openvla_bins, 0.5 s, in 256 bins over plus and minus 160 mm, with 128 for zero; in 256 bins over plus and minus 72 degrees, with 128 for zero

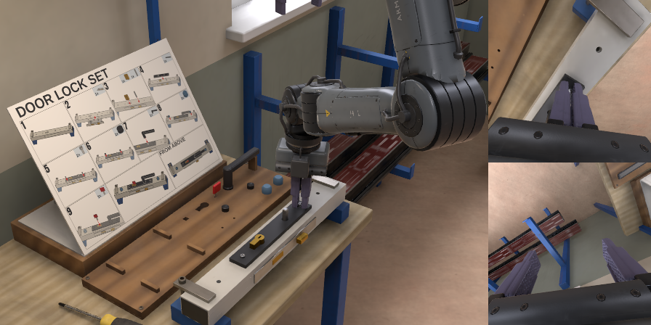R 126 -366 1556, 0 86 52, -83 29 -47, 94. L 110 72 1311, 0 86 52, 98 10 -18, 7. Base. Camera 1719, 0 -86 -52

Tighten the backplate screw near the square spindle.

128 128 128 128 128 128 255 128 128 128 128 196 169 0 128 128 128
